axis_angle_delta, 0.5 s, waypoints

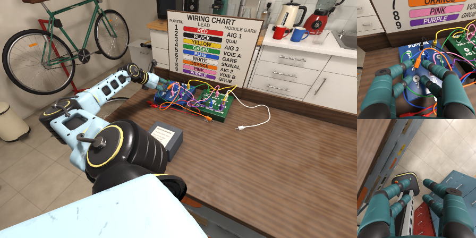R 396 -284 195, 0 0 -100, -23 -97 0, 25, tips 19 -20 131, 19 20 131, -19 20 131, -19 -20 131. L 305 768 90, 74 31 -60, 39 -92 0, 17, tips 18 17 131, 19 -16 131, -19 -16 131, -19 15 131. Base. Head 66 44. Camera 85 77 534, 29 66 -69, 92 -40 0

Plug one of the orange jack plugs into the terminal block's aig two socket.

right position: -0.1 -0.1 0.0; gripper: 2.5; thumb: 0.0 0.0 0.0; index: 0.0 0.1 0.0; middle: 0.0 0.0 0.0; ring: 0.0 0.0 0.0
left position: 2.8 -0.3 6.1; rotation: -0.22 0.27 0.94 34.3; gripper: 1.7; thumb: 0.0 0.0 0.0; index: 0.0 -0.1 0.0; middle: 0.0 0.0 0.0; ring: 0.0 0.1 0.0
base: 0.0 0.0 0.0
head: -0.1 0.0
